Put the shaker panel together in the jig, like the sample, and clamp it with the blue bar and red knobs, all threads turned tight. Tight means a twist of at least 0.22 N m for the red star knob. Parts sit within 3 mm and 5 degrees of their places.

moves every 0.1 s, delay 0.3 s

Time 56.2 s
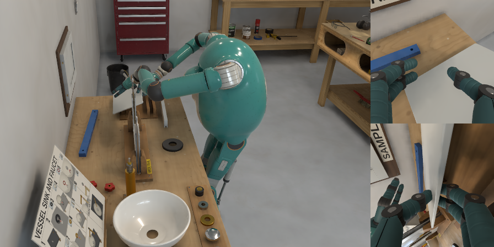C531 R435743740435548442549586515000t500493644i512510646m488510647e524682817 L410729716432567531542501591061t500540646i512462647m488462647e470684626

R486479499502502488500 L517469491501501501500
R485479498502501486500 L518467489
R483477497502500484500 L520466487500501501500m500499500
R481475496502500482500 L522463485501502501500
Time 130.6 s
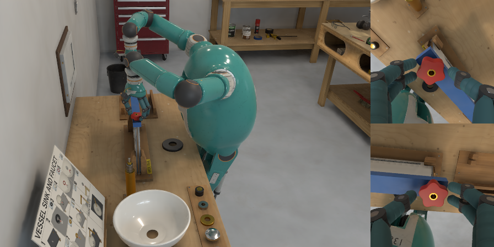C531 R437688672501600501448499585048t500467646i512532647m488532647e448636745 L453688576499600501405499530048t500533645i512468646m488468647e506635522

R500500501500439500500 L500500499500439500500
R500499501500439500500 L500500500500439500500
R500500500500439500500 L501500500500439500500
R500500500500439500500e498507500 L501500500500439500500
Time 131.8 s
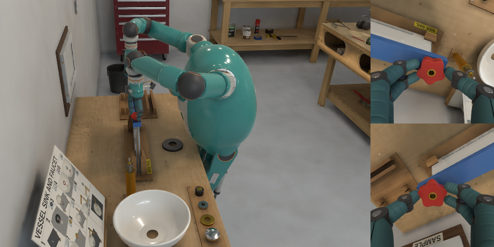C531 R437688673500600500474500403037t500473645i512527646m488526646e445645745 L454688576498600499545500410037t500527645i512473646m488473646e507630524

R500500499500537500500 L499500500500537500500
R501500499500554500500t500525490i500482494m500481494e502490501 L499500500500554500500t500472488i500523492m500521493
R501500499500560500500t500526490i500481494m500480494 L499500500500560500500i500523493e501502498
R500500499500561499500t500524491i500483495m500482494 L499500500500561500500
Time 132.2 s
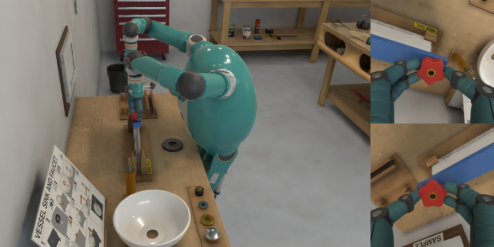C531 R437689672500600501461501408033t500474644i512525646m488525646e445645745 L454688576498600499531500405034t500525645i512474646m488475646e507631523

R500500499500561499500t500526490i500481494m500480494 L499500500500561500500
R500500499500561500500t500528489i500480494m500479493 L499500500500561500500
R500500499500561500500e504489500 L500500500500561501500
R500500499500561500500 L500500501500561501500
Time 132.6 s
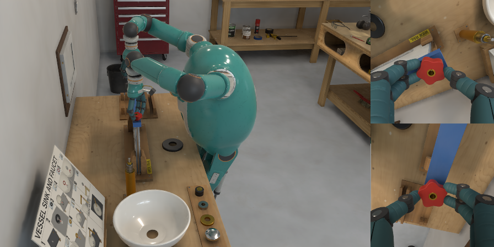C531 R437689672500600501404501471034t500474645i512525646m488525646e446641745 L453688576498600500447499415033t500525645i512474646m488475646e507633523

R500500499500561499500t500527489 L500500501500561500500
R500500499500561499500 L500500501500561500500e497504500
R500500499500561500500 L500500501500561500500
R500500499500561500500e504489500 L501500500500561500500
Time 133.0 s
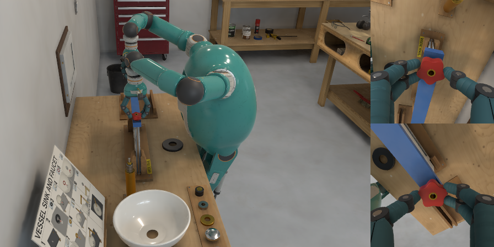C531 R437689672500600501417499556033t500475645i512525646m488525646e447637745 L453688576498600501401499488033t500525645i512474646m488475646e506635522

R499500500500560500500 L501500500500561500500
R500500500500561500500 L501500500500561501500
R500500500499561500500 L501500500500560501500e498503500
R500500500499561500500e504490501 L501500500500561500500
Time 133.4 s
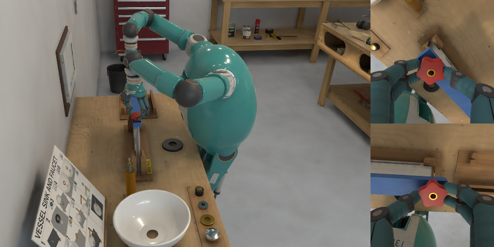C531 R437689672500600501492499600033t500475645i512525646m488525646e449633745 L453688577500600501429499570033t500525645i512474646m488475646e505637522

R500500500500561499500t500525491i500481494m500480494 L501500500500561500500
R500500500500561499500t500520493i500484495m500484495 L501500500500561500500
R500500500500561500500t500522492i500483495m500483495e505490500 L501500499500561500500e499504500
R501500500500561500500t500525491i500481494m500480494 L500500499500561500500
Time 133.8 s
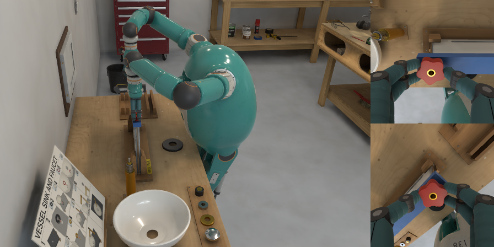C531 R436689672500600501573499569033t500475645i512525646m488525646e450629745 L454688577501600500510500600033t500525645i512474646m488475646e503640522

R501500499500561500500t500527489i500479493m500478493 L500501499500562500500
R500500500500485500500 L500500500500485500500
hold
Rm500479493
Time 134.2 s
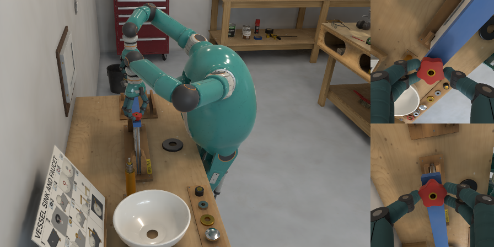C531 R436689672501600500599499487034t500474645i512525646m488525646e452625745 L454688576500600499583500555033t500525645i512474646m488475646e503642522

hold
hold
R500500500500506500500 L500500499500507500500
R500500500500513500500 L501500499500514500500
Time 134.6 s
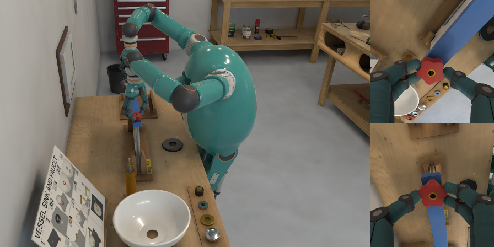C531 R436689672501600501599499510033t500474645i512525646m488524646e451627745 L454688577500600499568500574033t500525645i512474646m488475646e503641522

R500500500500517500500e502495499 L501500499500517500500
R500500500500517500500 L500500500500516500500e500498500
R500500500500511500500 L500500500500511500500
hold
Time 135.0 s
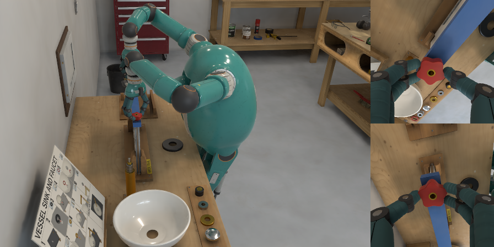C531 R436689672501600501600499498033t500474645i512525646m488525646e451626745 L454688576500600499577501564033t500525644i512474646m488475646e503642521

hold
Rt500521492i500485495m500484495 Lt500479493i500518495m500516496
Rt500507498i500495499m500494499 Lt500493498i500506499m500505499
Rt500499500i500501500m500501500 Lt500501500i500499500m500499500
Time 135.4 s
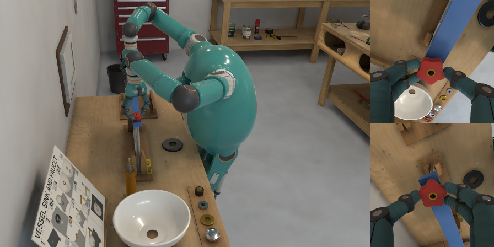C531 R436689673501600500599499486034t500474645i512525646m488525646e452626745 L454688576500600499583501555034t500525645i512474646m488475646e503641522

Rt500498500i500502500m500502500 Lt500502500i500498500m500498500
Rt500497500i500503500m500503500 Lt500503500i500497500m500497500
Rt500497500i500504500m500503500 L500500500t500503500i500497500m500497500
Rm500503500 Lm500497500
hold
R500499500t500496500i500504500m500504500 Lt500504500i500497500m500496500
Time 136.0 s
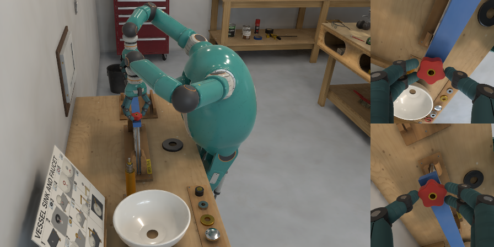C531 R436689673501600500599499486040t500471645i512528646m488528646e452626745 L454688576500600499584501554040t500528645i512471647m488472646e503641522

R500495500t500490500i500510500m500510500 L500496500t500510501i500491500m500490500
R501490500 L501490499t500510501
R504483499501500502500 L503483498501500501500
R509478497501500504500 L507478495503500503500t500503500
R519476495502500508500 L514476488505500507500
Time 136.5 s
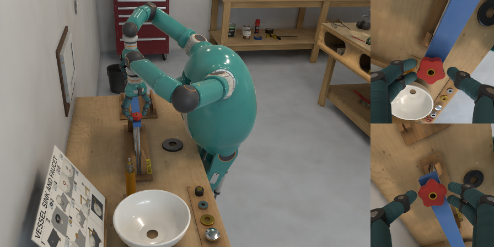C531 R436687673501600501599499485055t500463645i512536646m488535647e452625745 L454687576500600499584501554055t500536645i512464647m488464646e503641522

R528478493503501512500 L521477482508500510500
R535482491504500515500e511472486 L528481478510500511500
R539486489504500515500 L531486475511500512500
R539490490504500515500 L531490474510500512500
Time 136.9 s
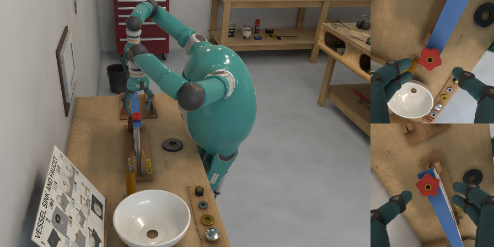C531 R442678671492600503599508485063t500459645i512540646m488539646e455618743 L458678573492600505584504554063t500541646i512461647m488460646e517637518

R536493491504500513500 L528493476509500512500
R527495493503500510500 L522494482507500509500
R518498496502500506500 L514496488505500505500
R508499498500500503500 L506499494502500502500
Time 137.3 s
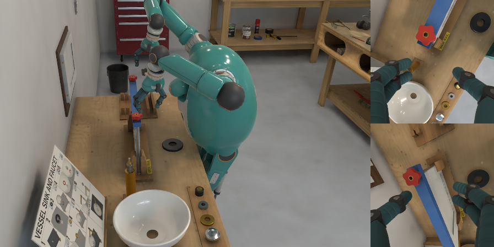C531 R457672667469595509594532486063t500459645i512540646m488539646e459606733 L470672563475595519583510555063t500541646i512460647m488460646e553632519

hold
R499500500
hold
hold
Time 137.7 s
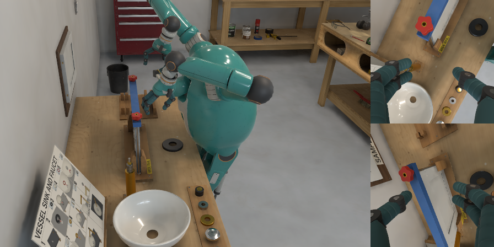C531 R464671665461591510591540487063t500459645i512540646m488539646e461602728 L475671558469592525582513556063t500541646i512460647m488460646e564631522

hold
hold
hold
hold
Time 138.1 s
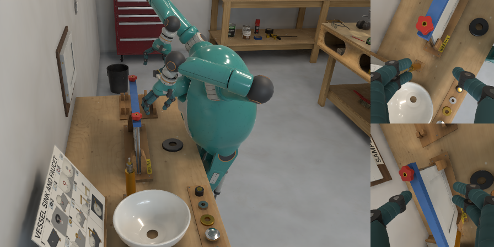C531 R463671665461592510591540487063t500459645i512540646m488539646e461602728 L475671558469592525582513556063t500541646i512460647m488460646e564631522

hold
hold
hold
hold
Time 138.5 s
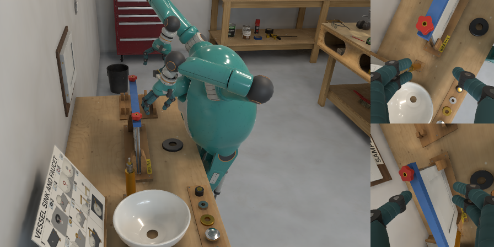C531 R463671665461592510591540487063t500459645i512540646m488539646e461602728 L475671558469592525582513556063t500541646i512460647m488460646e564631522

hold
hold
hold
hold
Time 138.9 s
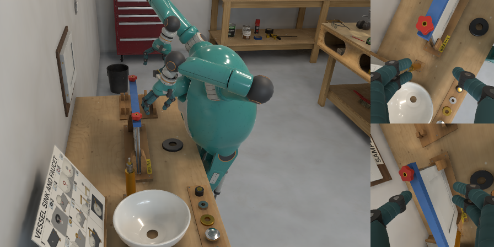C531 R463671665461592510591540487063t500459645i512540646m488539646e461602728 L475671558469592525582513556063t500541646i512460647m488460646e564631522

done
